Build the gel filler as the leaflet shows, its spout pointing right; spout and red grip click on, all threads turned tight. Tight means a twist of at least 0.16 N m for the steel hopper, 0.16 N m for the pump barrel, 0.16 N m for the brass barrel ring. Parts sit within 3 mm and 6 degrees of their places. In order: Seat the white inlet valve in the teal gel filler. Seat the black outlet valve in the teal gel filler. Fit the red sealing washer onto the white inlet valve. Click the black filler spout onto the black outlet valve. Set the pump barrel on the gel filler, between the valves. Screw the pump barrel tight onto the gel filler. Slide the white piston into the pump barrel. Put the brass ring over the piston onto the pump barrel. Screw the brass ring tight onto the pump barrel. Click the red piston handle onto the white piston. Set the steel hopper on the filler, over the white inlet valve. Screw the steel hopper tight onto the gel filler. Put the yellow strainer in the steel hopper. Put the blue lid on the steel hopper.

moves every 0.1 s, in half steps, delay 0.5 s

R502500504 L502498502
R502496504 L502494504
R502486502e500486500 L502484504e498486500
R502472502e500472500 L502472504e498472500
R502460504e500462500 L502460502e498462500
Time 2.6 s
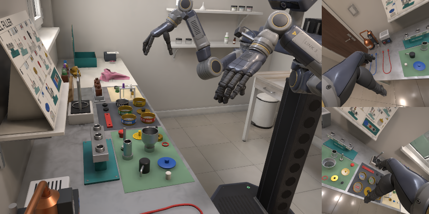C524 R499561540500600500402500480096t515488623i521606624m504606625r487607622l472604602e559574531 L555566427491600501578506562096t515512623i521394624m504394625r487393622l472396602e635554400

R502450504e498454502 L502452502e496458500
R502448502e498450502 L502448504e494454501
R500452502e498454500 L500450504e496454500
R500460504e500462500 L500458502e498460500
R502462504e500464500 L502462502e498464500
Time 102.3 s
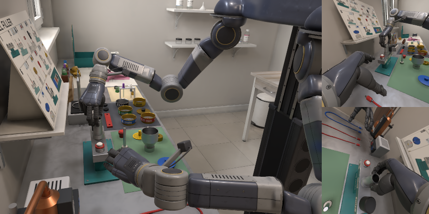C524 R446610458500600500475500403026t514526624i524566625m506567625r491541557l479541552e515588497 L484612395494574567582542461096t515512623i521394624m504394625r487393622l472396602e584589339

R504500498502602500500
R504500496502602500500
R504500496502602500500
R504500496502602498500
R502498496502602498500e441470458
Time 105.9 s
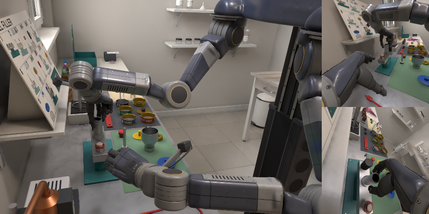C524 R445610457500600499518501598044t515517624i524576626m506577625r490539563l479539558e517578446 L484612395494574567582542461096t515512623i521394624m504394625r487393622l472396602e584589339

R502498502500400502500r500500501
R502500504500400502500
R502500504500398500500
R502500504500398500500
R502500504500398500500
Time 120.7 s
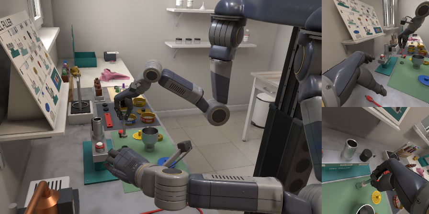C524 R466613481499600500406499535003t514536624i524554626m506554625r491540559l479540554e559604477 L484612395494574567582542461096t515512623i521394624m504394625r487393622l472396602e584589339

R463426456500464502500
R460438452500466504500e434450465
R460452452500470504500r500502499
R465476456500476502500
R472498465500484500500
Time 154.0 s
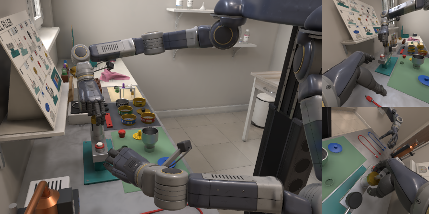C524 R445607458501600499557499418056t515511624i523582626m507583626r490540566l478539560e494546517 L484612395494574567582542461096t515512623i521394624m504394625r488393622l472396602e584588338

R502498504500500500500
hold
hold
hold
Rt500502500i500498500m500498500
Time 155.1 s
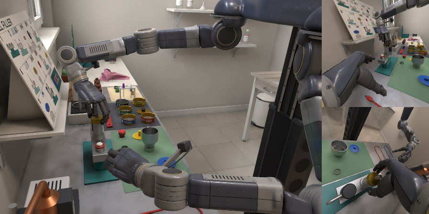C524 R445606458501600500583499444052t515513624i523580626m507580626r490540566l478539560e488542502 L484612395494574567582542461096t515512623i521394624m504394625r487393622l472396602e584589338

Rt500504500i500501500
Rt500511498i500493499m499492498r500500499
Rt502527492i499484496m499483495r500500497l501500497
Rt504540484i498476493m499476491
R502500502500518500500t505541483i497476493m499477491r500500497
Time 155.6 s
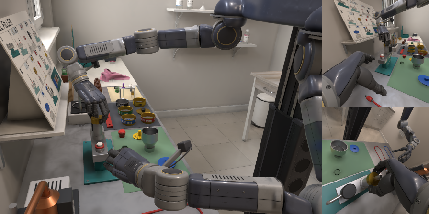C524 R446606458501600500583499444041t515518624i524574626m507574626r490540566l478539560e488542502 L484612395494574567582542461096t515512623i521394624m504394625r487393622l472396602e584589338

R502500502500546502500t505542483i497476493m499476491r500500497l501500497
R502500502500574502500e532512583
R502500502500594500500r500500497
R502500504500604500500t505542482r500501497l500500498e558512600 L502500502
R502500502500606500500
R502500502500598500500e553490573
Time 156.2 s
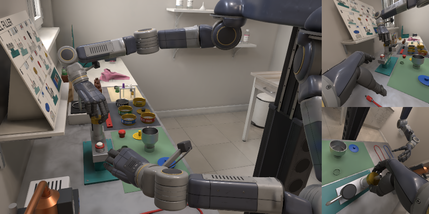C524 R445607458501600500576500435036t515522624i524573625m506573625r490540563l479539557e490543508 L484612395494574567582542461096t515512623i521394624m504394625r487393622l472396602e584589338

R502500502500586502500r500501498l500501498e536466552
R502500502500578502500e518444532
R502500502500568500500
R502500502500556500500t504542482r499501499l500501499
R502500502500550500500e489432491
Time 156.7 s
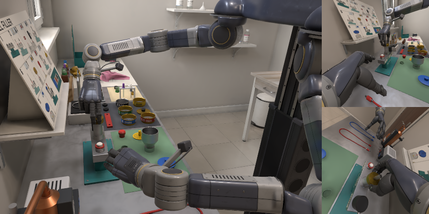C524 R445606458501600501506501400036t515522624i524573625m505572625r490541559l479539553e501545529 L484612395494574567582542461096t515512623i521394624m504394625r487393622l472396602e584589338

R502500502500550500500
R502500502502550500500e481442474
R504500500502550500500
R502500500500552500500
R502500500500554500500
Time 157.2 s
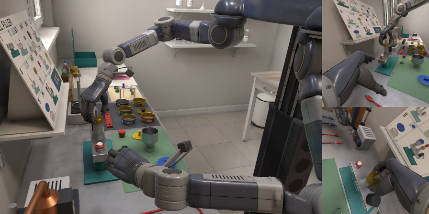C524 R446607458501600500441500420036t516522624i524573625m505572625r490542557l478540551e507532538 L484612395494574567582542461096t515512623i521394624m504394625r487393622l472396602e584588338

R502500500500568500500e477534476
R502500500500588500500
R500500500500602500500e452532431
R500500500500606500500
R500500500500608500500e453532409
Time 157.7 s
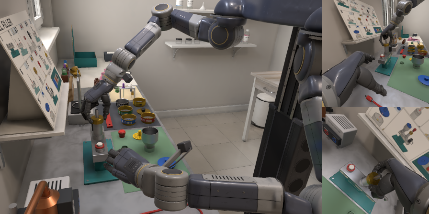C524 R446607458500600500410501455036t516522624i524573625m505572625r490542556l478541551e503522533 L484612395494574567582542461096t515512623i521394624m504394625r488393622l472396602e584589338

R500500500502608500500
R500500500502606500500e470532409
R500498500500606500500
R502498502500598500500
R502500502500586498500e493524438
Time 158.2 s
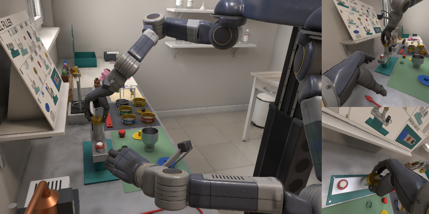C524 R446607458500600499411501545036t515521624i524572625m505571625r490542556l478541551e491533516 L484612395494574567582542461096t515512623i521394624m504394625r488393622l472396602e584589338

R504498502500570498500
R506498501500556500500t513543482r500501499l500501500
R506498501500538500500t516543482
hold
Rt517544482m499475490
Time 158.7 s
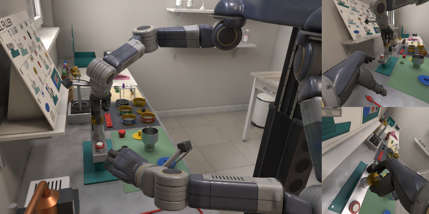C524 R445607458500600500478500598035t510521624i524571625m506572626r490542556l478541551e487541498 L484612395494574567582542461096t515512623i521394624m504394625r487393622l472396602e584589338

R512498499
Rt518542483i496482494m498476491
Rt508522495i497491498m498488497
Rt499500500i499500500m498500500
Rt498499500i500501500m499502500
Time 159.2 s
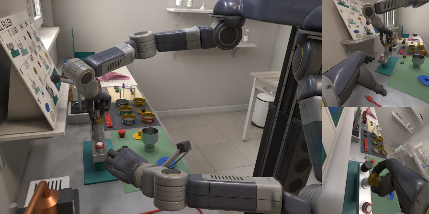C524 R444607458500600501521499598034t507521623i525568625m507573626r490543556l478542551e486544490 L484612395494574567582542461096t515512623i521394624m504394625r487393622l472396602e584589338

Rt498498500i500502500m499503500
R506500499498502500500t498498499i500503500m500503500
Rt501492499i499508499m500507499r500498502l501499502
Rt505490500i499513499m499509499r500499504l500499503
Rt506494501i498511500m499505500r501497505l501498506
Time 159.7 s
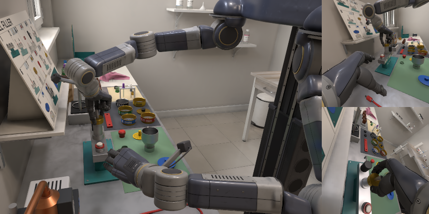C524 R445607458500600501521499598038t509519624i526570625m508574626r490543556l478542551e486544490 L484612395494574567582542461096t515512623i521394624m504394625r487393622l472396602e584589338

Rt505498501i498504501m499501500r500499506l500499503
Rt503501501r500500504
R502488500t502501500r500500504l500500502
R502474500t501501500i500499500r500500502
R502456504500498500500r500500502e494460505
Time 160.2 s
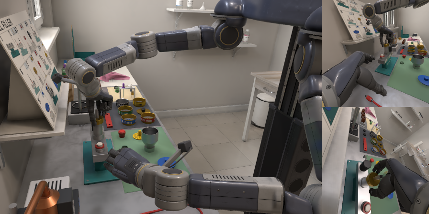C524 R446607458500600500523500597057t510510624i525581625m507583625r490541558l478541553e486544490 L484612395494574567582542461096t515512623i521394624m504394625r487393622l472396602e584589338

R503438508500494500500l501500501e493432513
R506432519500486500500r500500501l501500501e497428527
R512438537500476500500e505430546
R519458558500470500500l500499501e516426567
R524488574500468498500e524426572
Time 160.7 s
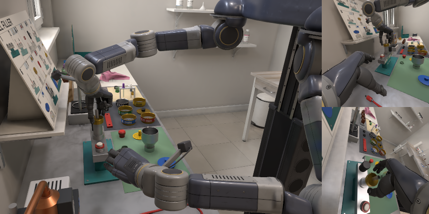C524 R446603458500600500522500597057t515511624i524583626m507583626r490540565l478540558e486543491 L484612395494574567582542461096t515512623i521394624m504394625r487393622l472396602e584589338

R525514582500466498500e530444573
R525532582500466500500e533474575
R525546576500464500500e532498571
R522554570500464498500e534512569
R522558566500464500500e535522564
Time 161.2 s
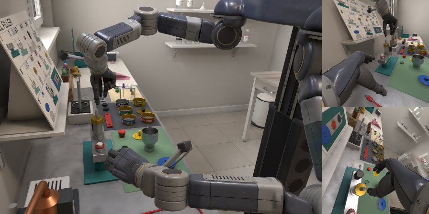C524 R448589468500600500502500600057t515511624i524582626m507583626r490540566l479539559e487523502 L484612395494574567582543461096t515512623i521394624m504394625r487393622l472396602e584589338

R521560564500464500500
R519566560500464500500
R518570554500466502500
R518572548500466502500e530522537
R515574545500466500500e530530533
